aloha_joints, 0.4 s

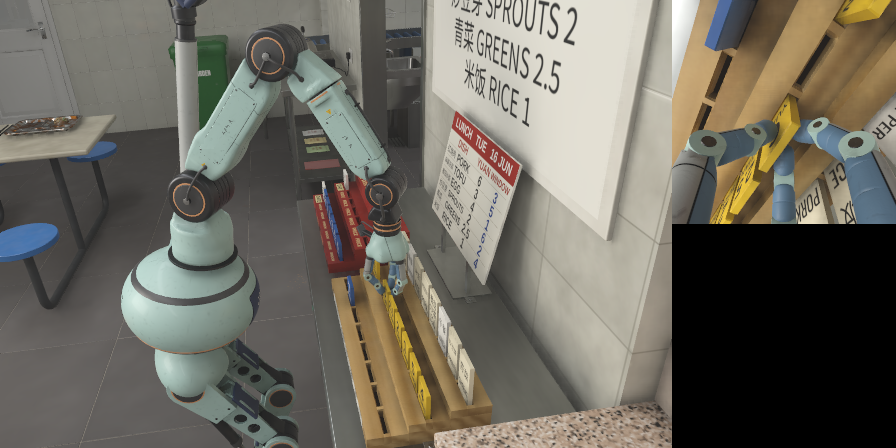R joints 23 22 118 7 33 -29, 373 -168 94, 0 0 -100, 100 0 0, 14, tips 0 -15 147, 13 8 147, -13 8 147. Torso joints 265. Base. Camera 170 -1198 815, 8 88 -46, 99 -12 -6
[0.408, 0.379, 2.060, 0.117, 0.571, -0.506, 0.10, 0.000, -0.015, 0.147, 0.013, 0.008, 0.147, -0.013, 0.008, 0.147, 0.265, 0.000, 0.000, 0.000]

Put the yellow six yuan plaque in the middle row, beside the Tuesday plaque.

[0.407, 0.405, 2.064, 0.123, 0.538, -0.512, 0.00, 0.000, -0.003, 0.141, -0.001, -0.001, 0.138, 0.001, -0.001, 0.138, 0.265, 0.000, 0.000, 0.000]
